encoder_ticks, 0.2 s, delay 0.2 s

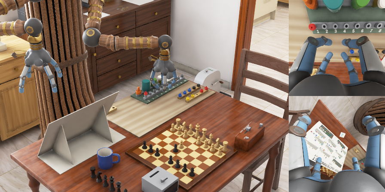R joints 96 78 -90 129 81 -97 -58, 451 -498 1089, 0 0 -100, 0 100 0, 195, tips 0 -110 179, 109 0 179, 0 109 179, -109 0 179. L joints -59 53 95 100 -54 -93 -86, 623 207 856, -3 1 -100, -72 70 2, 51, tips 0 36 179, 35 1 178, 0 -35 179, -35 0 179. Torso joints 443. Base. Camera 2087 -1455 2042, -61 62 -49, 72 70 -1
3135,2936,1025,3512,2964,939,1394,195,0,-110,179,109,0,179,0,109,179,-109,0,179,1373,2656,3134,3191,1432,994,1065,51,0,36,179,35,1,178,0,-35,179,-35,0,179,443,0,0,2048

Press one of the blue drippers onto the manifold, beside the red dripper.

3137,2935,1024,3512,2964,939,1392,195,0,-110,179,109,0,179,0,109,179,-109,0,179,1534,2650,3077,3067,1444,1030,1032,53,0,37,179,36,1,179,0,-36,179,-36,0,179,443,0,0,2048
